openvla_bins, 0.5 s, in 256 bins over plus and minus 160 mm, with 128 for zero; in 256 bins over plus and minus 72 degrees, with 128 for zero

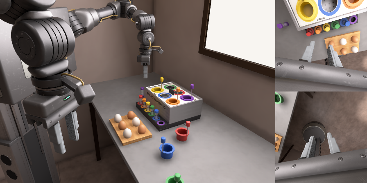R -149 104 422, 2 90 43, -39 41 -83, 33. L 45 -96 1144, 1 90 43, -5 43 -90, 36. Base. Camera 1459, -2 -90 -43

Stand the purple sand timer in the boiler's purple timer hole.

128 128 128 128 128 128 76 123 128 222 128 123 126 83 128 128 128
